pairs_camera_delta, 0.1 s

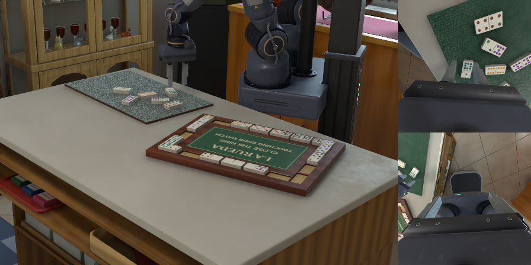R 54 -506 2280, -2 92 38, 35 -35 87, 110. L -71 -164 2112, -2 93 38, -93 12 -34, 37. Base. Camera 713, 3 -92 -38

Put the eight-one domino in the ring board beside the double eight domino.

R: position x=+0 y=+0 z=+0 | L: position x=-16 y=+0 z=+21 rotation rx=+0.2 ry=+2.2 rz=+1.3 | base forward=+0 left=+0 turn_left=+0.0
